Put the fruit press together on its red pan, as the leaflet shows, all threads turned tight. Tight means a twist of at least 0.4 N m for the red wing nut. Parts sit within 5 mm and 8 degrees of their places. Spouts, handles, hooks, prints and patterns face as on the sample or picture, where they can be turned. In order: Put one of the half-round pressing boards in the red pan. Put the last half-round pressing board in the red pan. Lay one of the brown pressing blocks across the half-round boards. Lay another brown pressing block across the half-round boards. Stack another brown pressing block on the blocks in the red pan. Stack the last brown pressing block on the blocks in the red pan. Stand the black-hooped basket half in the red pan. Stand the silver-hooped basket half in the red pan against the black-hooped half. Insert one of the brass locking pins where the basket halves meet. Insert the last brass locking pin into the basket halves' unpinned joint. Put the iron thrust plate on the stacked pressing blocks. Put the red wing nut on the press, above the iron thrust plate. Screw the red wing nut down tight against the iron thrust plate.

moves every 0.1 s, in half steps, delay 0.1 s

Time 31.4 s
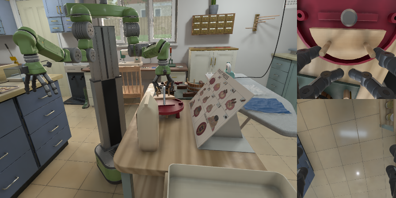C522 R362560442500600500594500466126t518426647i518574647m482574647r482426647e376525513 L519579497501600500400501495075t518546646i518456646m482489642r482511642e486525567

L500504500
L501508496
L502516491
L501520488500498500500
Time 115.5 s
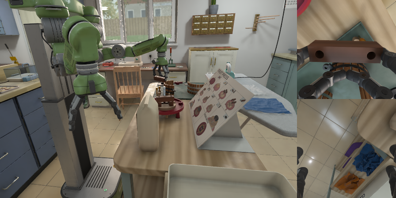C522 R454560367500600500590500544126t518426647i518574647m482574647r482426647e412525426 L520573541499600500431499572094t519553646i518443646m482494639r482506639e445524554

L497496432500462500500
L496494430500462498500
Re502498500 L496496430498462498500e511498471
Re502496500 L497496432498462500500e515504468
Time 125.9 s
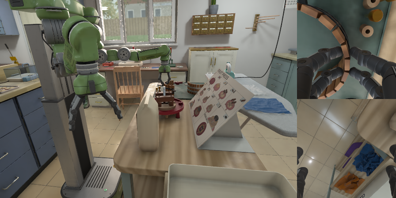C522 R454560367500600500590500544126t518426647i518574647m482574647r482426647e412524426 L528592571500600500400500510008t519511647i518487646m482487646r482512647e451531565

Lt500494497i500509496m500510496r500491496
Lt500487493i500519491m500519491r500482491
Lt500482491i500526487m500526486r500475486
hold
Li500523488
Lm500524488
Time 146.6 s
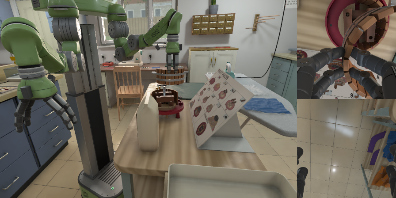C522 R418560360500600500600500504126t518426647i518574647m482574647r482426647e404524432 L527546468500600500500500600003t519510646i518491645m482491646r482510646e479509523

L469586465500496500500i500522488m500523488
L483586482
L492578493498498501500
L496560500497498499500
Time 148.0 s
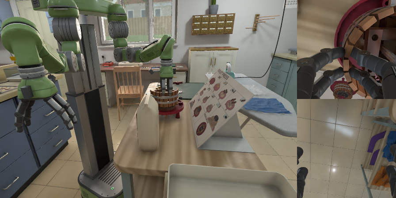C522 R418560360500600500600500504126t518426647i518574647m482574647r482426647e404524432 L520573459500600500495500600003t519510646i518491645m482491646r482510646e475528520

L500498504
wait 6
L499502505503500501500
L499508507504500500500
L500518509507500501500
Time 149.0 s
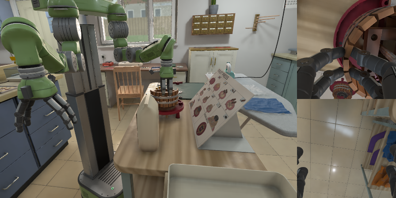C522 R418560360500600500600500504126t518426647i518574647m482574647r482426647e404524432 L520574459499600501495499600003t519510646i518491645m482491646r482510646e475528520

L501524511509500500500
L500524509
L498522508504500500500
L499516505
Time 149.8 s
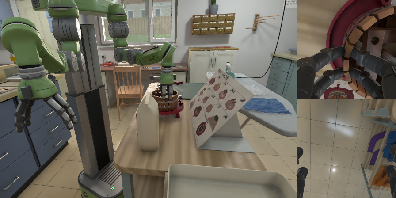C522 R418560360500600500600500504126t518426647i518574647m482574647r482426647e404524432 L520582461500600507495493600003t519510646i518491645m482491646r482510646e475530519

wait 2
L498500504t500491496i500511495m500512495r500486494
Lt500501500i500501500m500501500r500499500
Li500499500m500499500r500501500
Lt500501500i500499500m500498500r500501500
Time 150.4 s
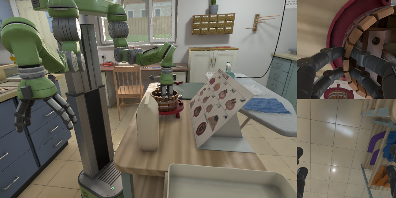C522 R418560360500600500600500504126t518426647i518574647m482574647r482426647e404524432 L520582461500600506495494600005t519511646i518490646m482490646r482511647e475530519

Lt500501500i500498500m500498500r500501500
Lt500502500i500497500m500497500r500502500
Lt500502499r500502499
hold
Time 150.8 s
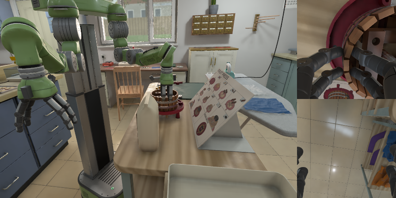C522 R418560360500600500600500504126t518426647i518574647m482574647r482426647e404524432 L520582461500600507495493600010t519514646i518487646m482487647r482514647e475530519

L500498504t500501500m500498500
Li500498500m500498500r500501500
Lt500501501
Lr500501501
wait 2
L499488503i500500501
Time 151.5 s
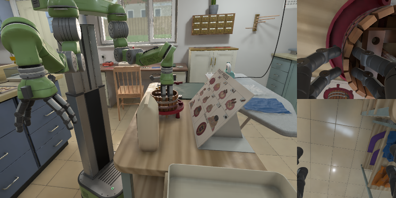C522 R418560360500600500600500504126t518426647i518574647m482574647r482426647e404524432 L520582461500600507495493600015t519516646i518484646m482485647r482516647e475530519

L500472504
L502446512499506498500
L506426522499516498500t500503500i500497500m500497500r500503500
L512426533499526498500t500506500i500494500m500494500r500506500
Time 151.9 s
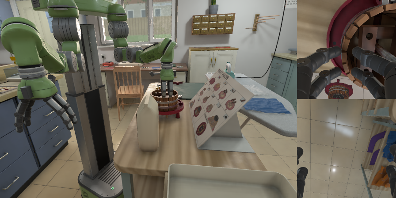C522 R418560360500600500600500504126t518426647i518574647m482574647r482426647e404524432 L521575462501600506498494600015t519516647i518484647m482484647r482516647e475528519

L517440541499534498500t500506500m500494500
L519460545499538498500
L518474543499538498500
Re501502497 L515486542499538498500e496500525
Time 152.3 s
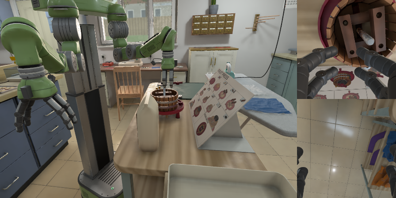C522 R418560360500600500600500504126t518426647i518574647m482574647r482426647e404524432 L524564469503600504522495597027t519522647i518479647m482479647r482521647e475523524

L517490541498538497500
L517494541498538497500
L515496542497538499500
L515498542497538499500
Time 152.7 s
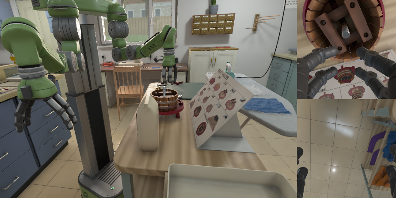C522 R418560360500600500600500504126t518426647i518574647m482574647r482426647e404524431 L528562477506600501548496588028t519522647i518478647m482478647r482522647e474525529

L516500539497538499500
L517502541498538497500
L516506539496538498500
L515512538497536499500
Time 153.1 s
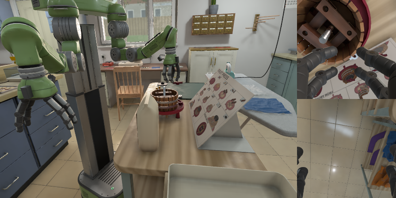C522 R418560360500600500600500504126t518426647i518574647m482574647r482426647e404524431 L532562486507600497572497569028t519522647i518478647m482478647r482522647e474530535

L513518534497532499500
L509520525499522498500
L503520514500512500500
L500512509
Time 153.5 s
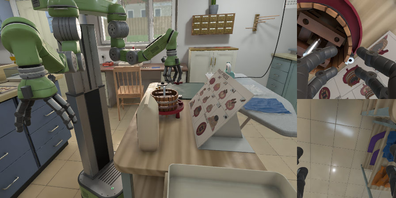C522 R418560360500600500600500504126t518426647i518574647m482574647r482426647e404524431 L534566491507600494583497556028t519522647i518478647m482478647r482522647e474534538

L500504504
hold
hold
hold
B495505500
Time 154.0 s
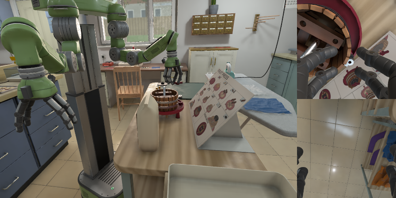C522 R418560360500600500600500504126t518426647i518574647m482574647r482426647e404524431 L534567491507600494583498556028t519522647i518478647m482478647r482522647e474535538

B487515500
B478527501
B470536501
B463543501
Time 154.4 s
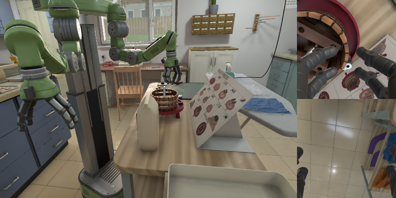C522 R417562365500600500600500504126t518426647i518574647m482574647r482426647e403524439 L533567496506600495583497556028t519522647i518478647m482478647r482522647e472535546

B458548501
B457550502
B459548501
B463544501
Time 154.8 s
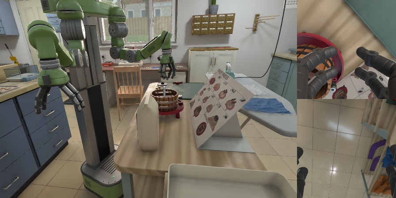C522 R413560393500600499600500505126t518426647i518574647m482574647r482426647e399524464 L528567524507600494583498556028t519522647i518478647m482478647r482522647e468535571

B468538501
B475529501
B484519500
B493508500
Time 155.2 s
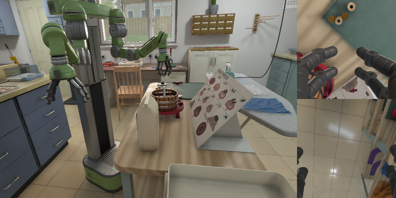C522 R410560413500600499600500505126t518426647i518574647m482574647r482426647e395524484 L525567545507600494583498556028t519522647i518478647m482478647r482522647e465535591

hold
hold
hold
hold
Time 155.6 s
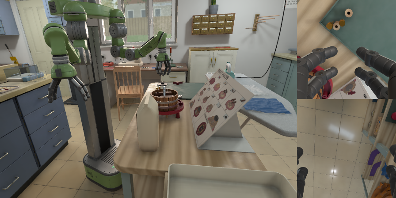C522 R410560415500600500600500505126t518426647i518574647m482574647r482426647e395524486 L525567547507600494583498556028t519522647i518478647m482478647r482522647e464535594

hold
hold
hold
hold
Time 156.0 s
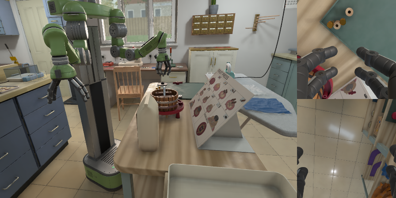C522 R409560415500600499600500505126t518426647i518574647m482574647r482426647e395524487 L524567547507600494583498556028t519522647i518478647m482478647r482522647e464535594

hold
L497502499500504500500
L494502501500508500500
L489504504497518499500e494502506
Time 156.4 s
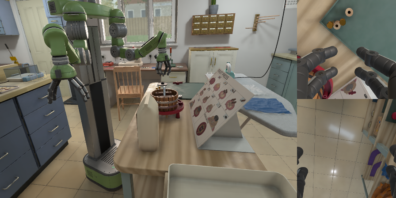C522 R410561415500600500600500505126t518426647i518574647m482574647r482426647e395524486 L524567547507600494583498556028t519522647i518478647m482478647r482522647e464535594

L484508504497526499500e491500508
L481512504497532499500e489504509
L479514500498536501500e490510506
L480516497498538501500e490512506
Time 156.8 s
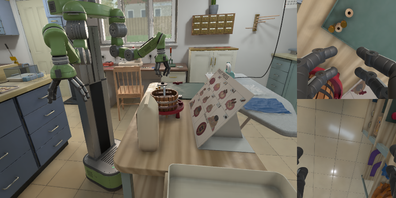C522 R409560415500600500600500505126t518426647i518574647m482574647r482426647e395524487 L522569547506600492591498541028t519522647i518478647m482478647r482522647e462536595

L480514497497538499500e491510508
L479516500496538500500e491508508
L479516500497538502500e491508508
L479516500498538501500
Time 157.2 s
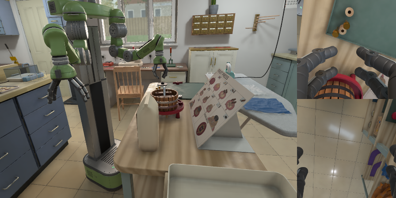C522 R410560415500600500600500505126t518426647i518574647m482574647r482426647e395524486 L518572546503599489599498515028t519522647i518478647m482478647r482522647e459538597

L479516500498536501500
L479520500498536501500
R499498503 L481520499498536501500
L484520500498534501500
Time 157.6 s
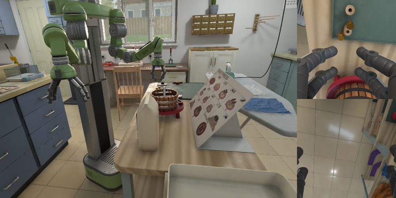C522 R409560415500600500600500505126t518426647i518574647m482574647r482426647e395524486 L513576545499599488599499488028t519522647i518478647m482478647r482522647e457541598

L487520501498528501500
L487522501498522501500
L487524501498518501500
L492520502
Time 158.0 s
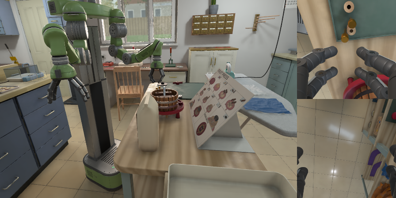C522 R410560415500600500600500505126t518426647i518574647m482574647r482426647e395524486 L510581544496599487595500468028t519522647i518478647m482478647r482522647e456544599

L497512502498504501500
L499504503
hold
hold
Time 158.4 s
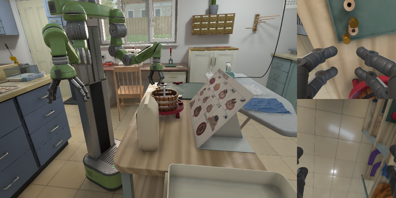C522 R409560415500600500600500505126t518426647i518574647m482574647r482426647e395524486 L509584544495599487593500463028t519522647i518478647m482478647r482522647e456546599

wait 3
L500512504
L501528506
L499540507502500499500
L498542505
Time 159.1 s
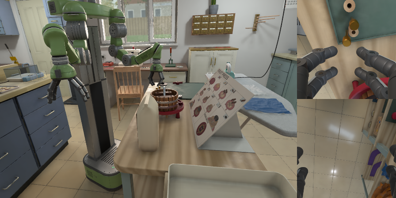C522 R409560415500600500600500505126t518426647i518574647m482574647r482426647e395524486 L509586545495599487593500463028t519522647i518478647m482478647r482522647e455547599

L498534505
L500520504
hold
L499502503
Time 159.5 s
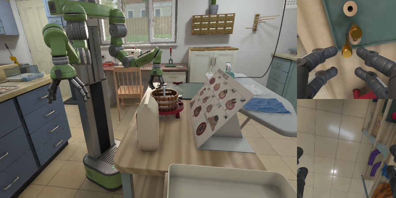C522 R410560415500600500600500505126t518426647i518574647m482574647r482426647e395524486 L509593545495599488593500463028t519522647i518478647m482478647r482522647e455551600

hold
hold
Lt500497500i500504500m500503500r500496500
Lt500495500i500506500m500505500r500494500
Lm500505500
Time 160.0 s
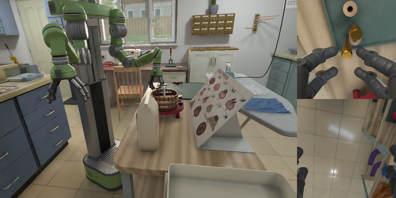C522 R409560415500600500600500505126t518426647i518574647m482574647r482426647e395524486 L510594545495599488593500463025t519521647i518480647m482479647r482520647e454551600

Lt500495500i500506500m500505500r500494500
Lt500495500i500506500m500505500r500494500
Lt500495500i500506500m500505500r500494500
Lt499500500i500501499m500505500r500494499
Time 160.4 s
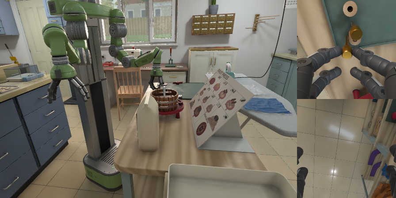C522 R409560415500600500600500505126t518426647i518574647m482574647r482426647e395524486 L510594545495599488593500463013t519515647i518486647m482485647r482513647e454551600

Lt500501500i500501499m500505500r500494500
Lm500505500r500494500
Lm500505500r500495500
Lm500505500
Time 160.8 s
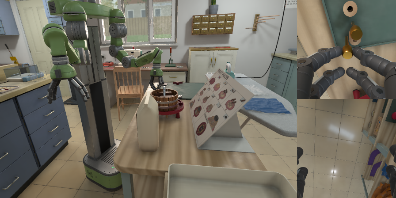C522 R410560415500600500600500505126t518426647i518574647m482574647r482426647e395524486 L510594545495599488593500463014t518516647i518486647m482491647r482506647e454551600

Lt500496499i500505498m500503498r500496498
Lt500493497i500510496m500508495r500491495
Lt500492497i500511496m500509495r500489495
Lt500492497i500511496
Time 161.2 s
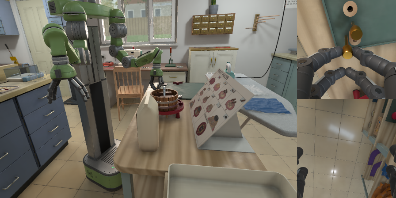C522 R409560415500600500600500505126t518426647i518574647m482574647r482426647e395524486 L509594545495599488593500463011t519514646i518487646m482493646r482504646e454551600

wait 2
L496490500
L491482496500504500500
L478470485500512500500
L465462474500520500500
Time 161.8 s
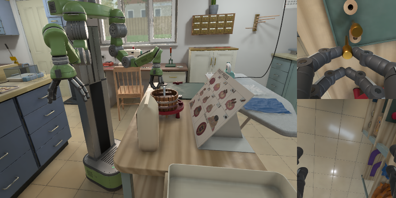C522 R410560415500600500600500505126t518426647i518574647m482574647r482426647e395524486 L509592544495599488593500462011t519514646i518487646m482493646r482504646e454550600

L453456457500528500500
L447458447499534503500
L446458441499536503500
L449460437500536500500
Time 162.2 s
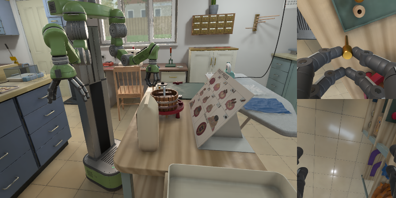C522 R409560415500600500600500505126t518426647i518574647m482574647r482426647e395524486 L500584536493599489584500446011t519514646i518487646m482493646r482504646e454546596

L456462433500536500500
L461462430498538501500
L469464428498538501500
L473464423498536501500
